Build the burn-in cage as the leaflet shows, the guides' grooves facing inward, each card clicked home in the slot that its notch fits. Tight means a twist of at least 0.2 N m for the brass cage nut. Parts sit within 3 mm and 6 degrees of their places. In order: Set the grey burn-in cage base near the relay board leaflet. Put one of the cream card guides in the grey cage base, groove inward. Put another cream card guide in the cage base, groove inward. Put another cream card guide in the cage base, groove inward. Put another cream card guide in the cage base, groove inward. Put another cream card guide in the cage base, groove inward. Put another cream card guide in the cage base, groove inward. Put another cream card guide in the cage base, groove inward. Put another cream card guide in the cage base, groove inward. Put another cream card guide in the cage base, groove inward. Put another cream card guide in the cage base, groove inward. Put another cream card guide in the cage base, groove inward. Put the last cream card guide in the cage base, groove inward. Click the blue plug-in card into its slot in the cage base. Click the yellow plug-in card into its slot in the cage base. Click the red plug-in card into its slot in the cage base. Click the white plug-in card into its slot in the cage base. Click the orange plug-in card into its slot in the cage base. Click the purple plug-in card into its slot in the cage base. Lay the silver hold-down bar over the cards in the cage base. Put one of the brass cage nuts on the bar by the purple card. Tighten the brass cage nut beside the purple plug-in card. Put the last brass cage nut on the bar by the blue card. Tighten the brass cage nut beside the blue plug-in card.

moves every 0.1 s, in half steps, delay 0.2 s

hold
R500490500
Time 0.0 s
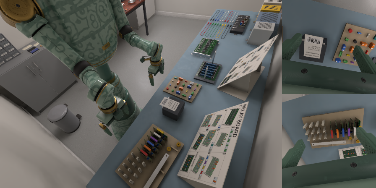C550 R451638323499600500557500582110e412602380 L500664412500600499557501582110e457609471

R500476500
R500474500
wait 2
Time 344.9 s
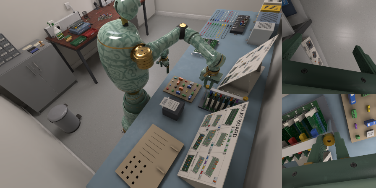C550 R579684402500600500420500559023e544617465 L522750529500600500458501591110e449699526

hold
hold
R498498499500520500500
R498498499500538500500
R498498499500544500500
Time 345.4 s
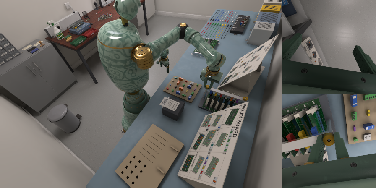C550 R579684402500600500422500562022e545617465 L522750529500600500458501591110e449699526

R498498499500542500500
R498498499500534500500
R498498499500526500500
R498498499500516500500
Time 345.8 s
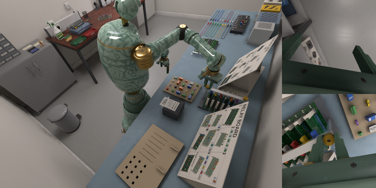C550 R579684402500600500439500579022e544620465 L522750529500600500458501591110e449699526

hold
hold
hold
hold
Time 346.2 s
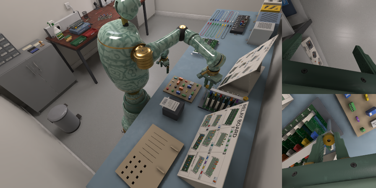C550 R579684402500600500445500583022e544620465 L522750529500600500458501591110e449699526

R498498499500506500538
hold
hold
hold
R500488500
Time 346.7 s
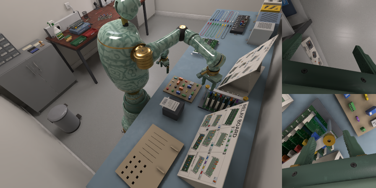C550 R579684401500600500447500585060e544620465 L522750529500600500458501591110e449699526

R500468500
R498444500
R498424500e492438500
R500408500
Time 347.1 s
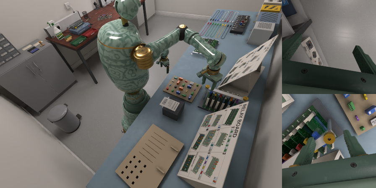C550 R579680401500600500447500585060e544616465 L522750529500600500458501591110e449699526

R500400500
R498404500
R498416500
R498434500
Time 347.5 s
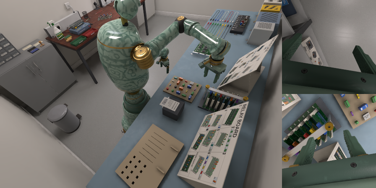C550 R579658402500600499447501585060e541601464 L522750529500600500458501591110e449698527

R500454498
R500472500
R500488500
hold
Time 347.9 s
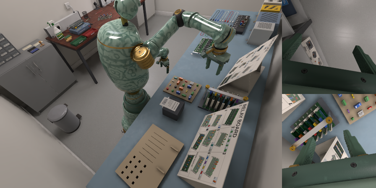C550 R579647402500600499447500585060e540595463 L522750529500600500458501591110e449698527

hold
hold
hold
hold
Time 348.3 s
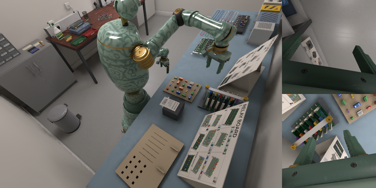C550 R579647402500600500447500585060e540594463 L522750529500600500458501591110e449698527

hold
hold
hold
hold
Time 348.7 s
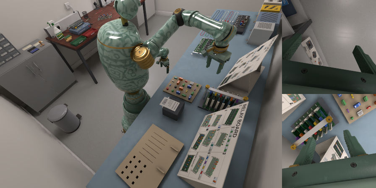C550 R579647402500600500447500585060e540594463 L522750529500600500458501591110e449698527

hold
hold
hold
hold
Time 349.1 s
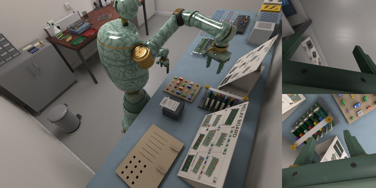C550 R579647402500600500447500585060e540594463 L522750529500600500458501591110e449698527

done
